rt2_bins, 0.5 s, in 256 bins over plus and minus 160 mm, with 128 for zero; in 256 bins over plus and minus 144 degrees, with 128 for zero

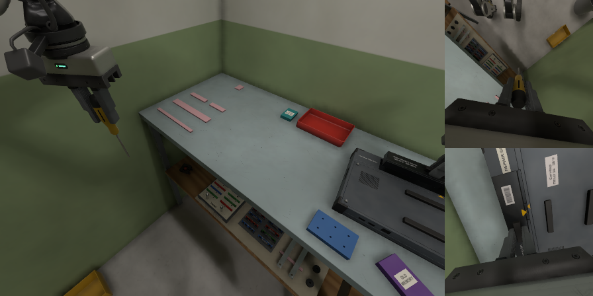R 386 -554 934, 1 0 -100, -78 63 -1, 14. L 421 220 1093, 0 0 -100, 15 99 0, 23. Base. Camera 120 -3 1311, 69 -2 -73, -3 -100 0

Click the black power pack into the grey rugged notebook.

0 128 128 125 128 128 128 254 128 128 128 128 128 128 255 128 128 128
